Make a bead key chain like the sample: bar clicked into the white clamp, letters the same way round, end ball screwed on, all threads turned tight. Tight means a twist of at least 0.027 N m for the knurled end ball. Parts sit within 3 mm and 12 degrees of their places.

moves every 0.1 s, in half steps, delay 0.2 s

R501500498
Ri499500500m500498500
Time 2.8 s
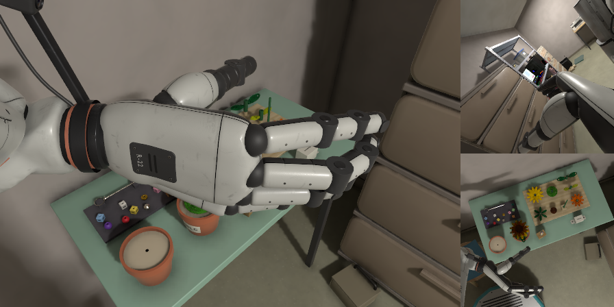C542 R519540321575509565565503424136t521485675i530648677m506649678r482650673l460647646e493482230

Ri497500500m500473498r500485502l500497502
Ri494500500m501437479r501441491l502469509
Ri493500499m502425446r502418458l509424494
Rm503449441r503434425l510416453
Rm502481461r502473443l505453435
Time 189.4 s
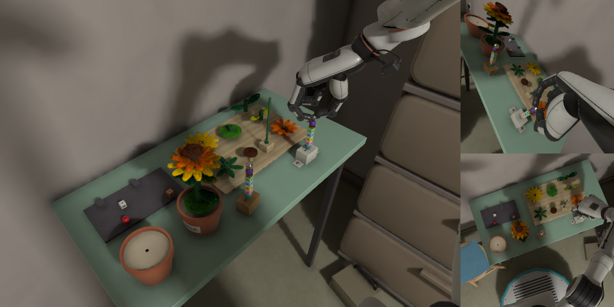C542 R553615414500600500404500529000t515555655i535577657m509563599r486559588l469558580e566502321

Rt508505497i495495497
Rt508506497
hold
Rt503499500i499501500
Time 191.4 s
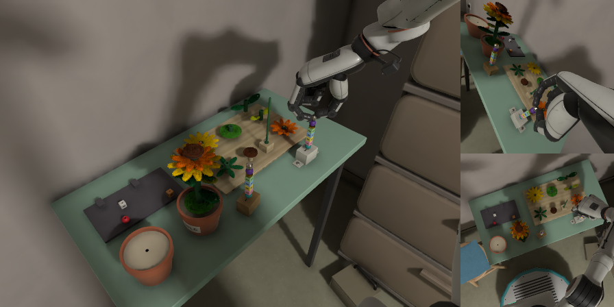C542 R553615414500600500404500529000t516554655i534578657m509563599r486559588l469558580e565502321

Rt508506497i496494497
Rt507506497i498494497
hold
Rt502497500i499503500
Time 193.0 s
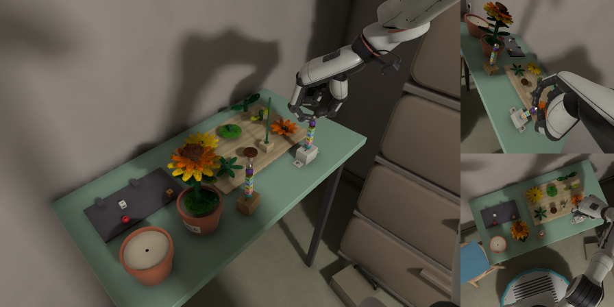C542 R553615414500600500404500529000t513556654i536576657m509563599r486559588l469558580e566502321

Rt508503498i496496497
Rt509504497i496496496
Rt509504497i496495496
Rt508505497i496495497
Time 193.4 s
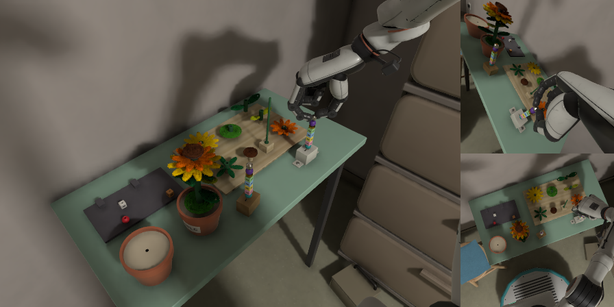C542 R553615414500600500404500529000t516554655i533578657m509563599r486559588l469558580e565502321

Rt507506497i497494497
Rt506507497
Rt503498500i499502500
Rt501495500i499505500
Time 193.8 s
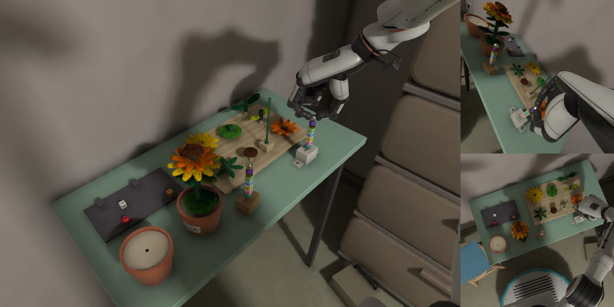C542 R553615414500600500404500529000t523551655i527580657m509563599r486559588l469558580e566502321

Ri499505500
Rt496497500i503503500
Rt491501500i509499500
Rt487504500i512496500
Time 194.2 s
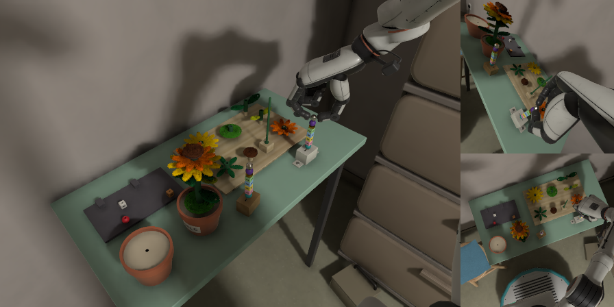C542 R553616414500600500404500529005t525547655i525584657m509563599r486559588l469558580e566502321

Rt489506500i510494500
Rt495507499i503494499
Rt502508499i497493498
Rt507508498i495492497
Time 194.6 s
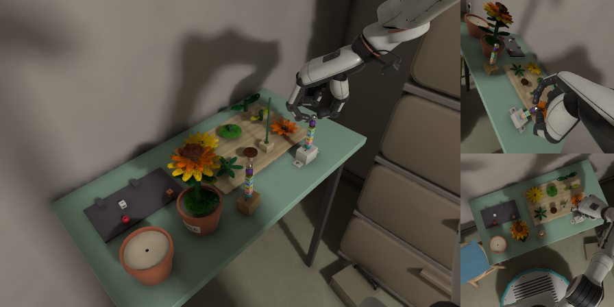C542 R553615414500600500404500529001t512550655i538581657m509563599r486559588l469558580e566502321

Rt508505499i496494498
hold
Rt506503498i496495497
Rt507503498i496496497
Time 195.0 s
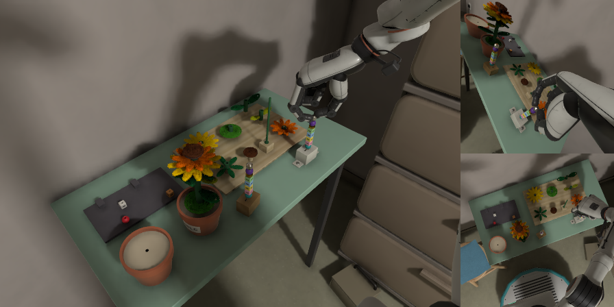C542 R553615414500600500404500529000t514556654i536576657m509563599r486559588l469558580e566502321

Rt508503497i495496496
Rt509504497i495496497
Rt508505497i495495497
Rt508506497i496495497
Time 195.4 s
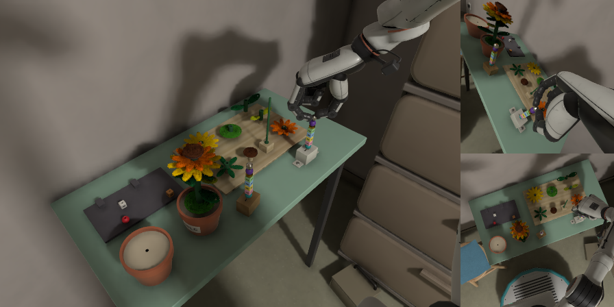C542 R553615414500600500404500529000t517553655i533578657m509563599r486559588l469558580e565502321

Rt507506497
Rt504499500i499501500
Rt502496500i499503500
Rt501495500i499505500
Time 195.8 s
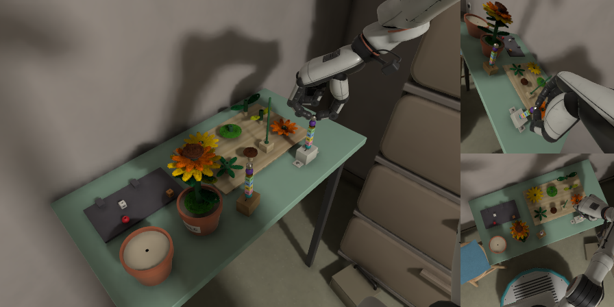C542 R553615415500600500404500529000t523551655i526580657m509563599r486559588l469558580e566502321

Rt499496500i501504500
Rt493499500i506501500
Rt488503500i511497500
Rt487506500i511494500
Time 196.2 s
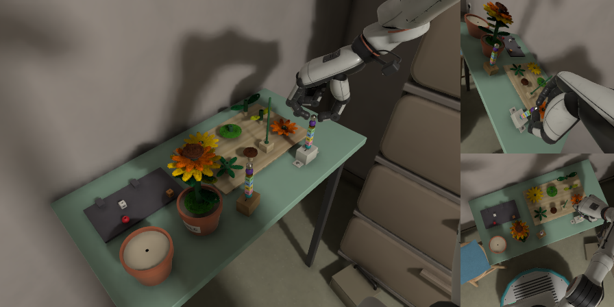C542 R553615414500600500404500529006t525546655i526585657m509563599r486559588l469558580e566502321

Rt493507499i507494499
Rt500507499i500494499
Rt505508498i495492497
Rt507508498i495492497
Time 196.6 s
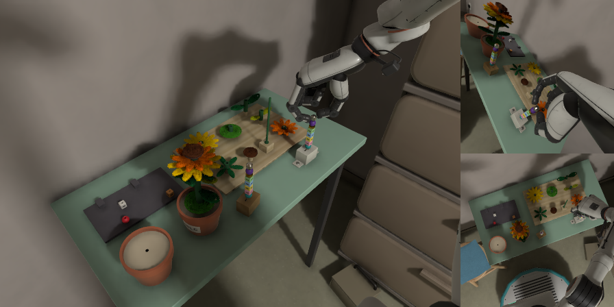C542 R553615414500600500404500529000t511552655i539580657m509563599r486559588l469558580e566502321

Rt506504499i496495498
Rt506503499
Rt507503498i496496497
Rt508504498i496496497
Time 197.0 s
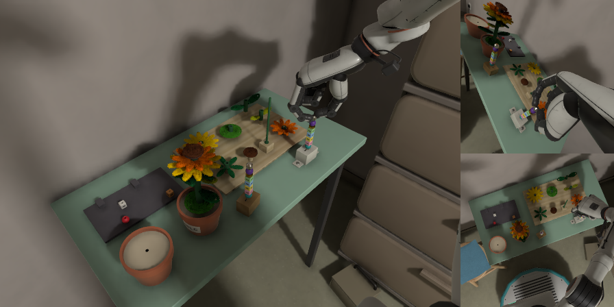C542 R553615414500600500404500529000t514556654i536576657m509563599r486559588l469558580e565502321

Rt508504497i495496496
Rt508504497i495495496
Rt508505497i496495497
Rt507506497
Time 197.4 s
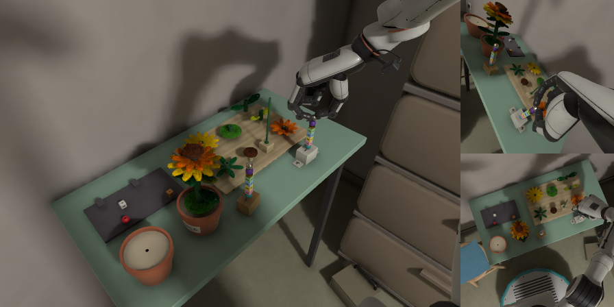C542 R553615414500600500404500529000t518553655i531579657m509563599r486559588l469558580e566502321

Rt506507497i499494497
Rt503498500i499502500
Rt502495500i499505500
Rt500495500
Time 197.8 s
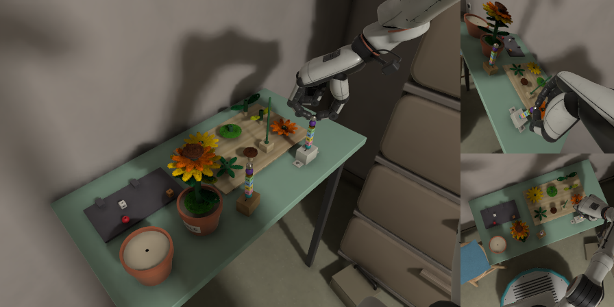C542 R553615415500600500404500529000t524551655i526580657m509563599r486559588l469558580e566502321

Rt495497500i504502500
Rt489501500i509499500
Rt487505500i512495500
Rt491507500i509494500
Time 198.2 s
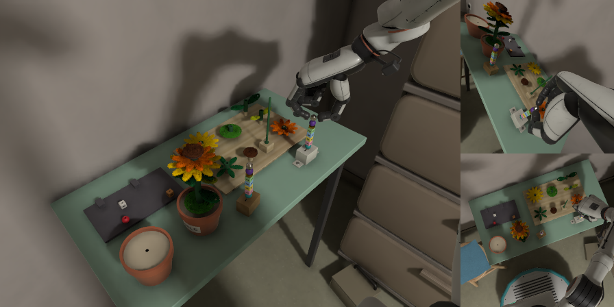C542 R553615414500600500404500529006t524546655i527585657m509563599r486559588l469558580e566502321

Rt497507499i502494499
Rt504507499i497493498
Rt506508498i494492497
Rt507505499
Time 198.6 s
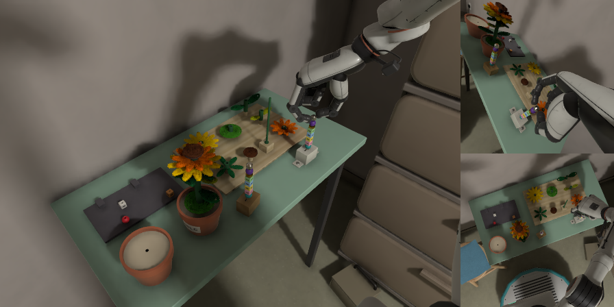C542 R553615414500600500404500529000t511553655i539579657m509563599r486559588l469558580e566502321

Ri497495498
R501500498t507503498i497495497
Rt507503498i496496497
Rt508503497i495496496
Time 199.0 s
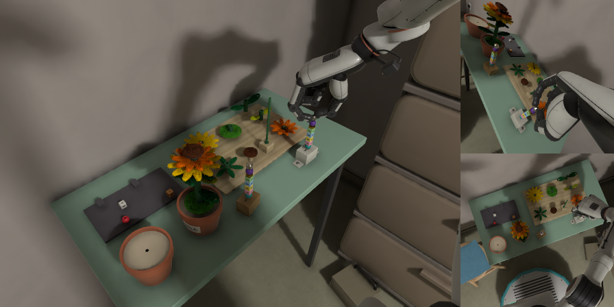C542 R553615414500600500404500529000t514556655i535577657m509563599r486559588l469558580e566502321

Rt508504497i495495496
Rt508505497i495495497
Rt508506497
hold
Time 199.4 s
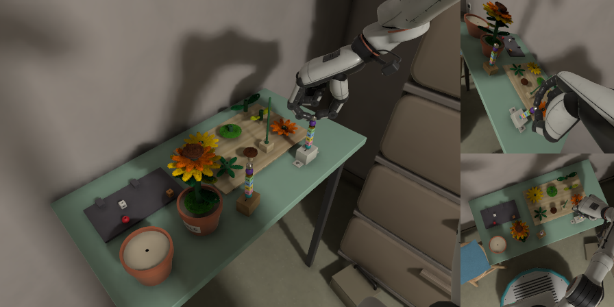C542 R553616414500600500404500529000t519552654i530579657m509563599r486559588l469558580e566502321

Rt503499500i499501500
Rt501496500i499504500
Rt501495500i499505500
Rt498496500i502503500
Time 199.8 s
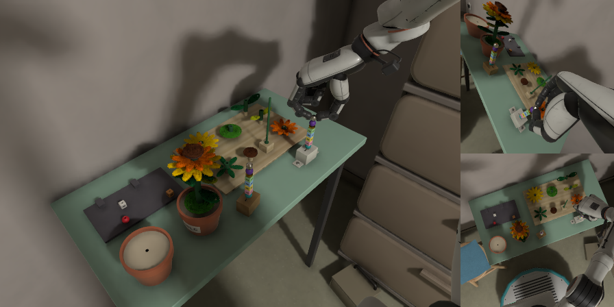C542 R553616415500600500404500529000t525551655i526581657m509563599r486559588l469558580e566503321

Rt492500500i507500500
Rt487504500i511496500
Rt488506500i511494500
Rt494506499i505494499
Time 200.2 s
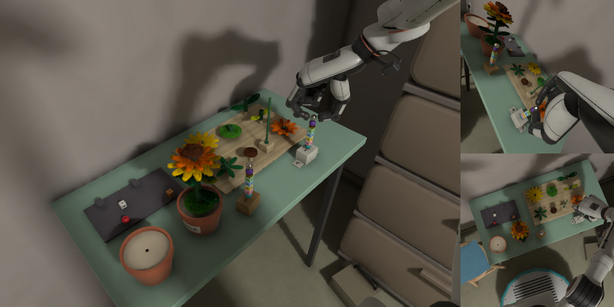C542 R553616414500600500404500529006t522546655i529585657m509563599r486559588l469558580e566502321

R499498497t501507499i499494498
Rt506508498i495492497
Rt507508498i495493497
Rt506504499i496495498
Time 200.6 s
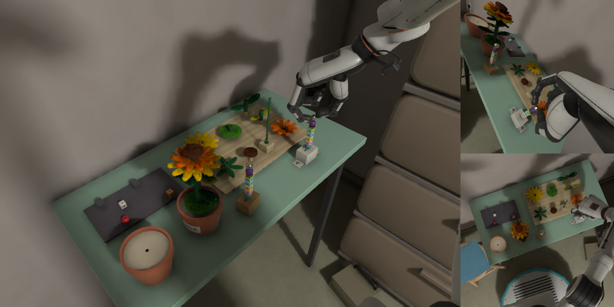C542 R553616414500600500404500529000t512554654i538577656m509563599r486559588l469558580e566502321

Rt506503499
Rt507503498i496496497
Rt508503498i495496497
Rt509504497i495496496
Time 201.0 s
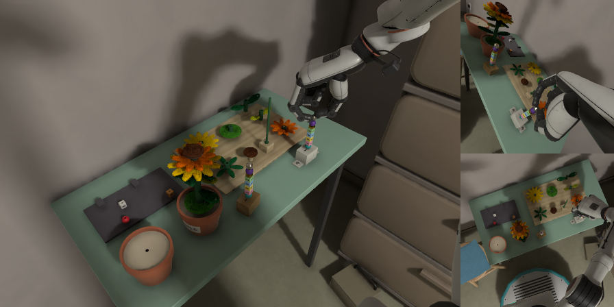C542 R553615414500600500404500529000t515555655i535577657m509563599r486559588l469558580e566502321

Rt508505497i495495497
Rt508506497i496495497
Rt507506497
hold
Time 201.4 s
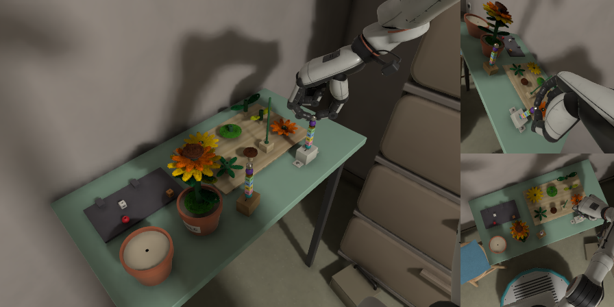C542 R553616414500600500404500529000t520552655i529580657m509563599r486559588l469558580e566502321

Rt502497500i499502500
Rt501494500i499505500
Rt499495500i500505500
Rt494498500i505502500
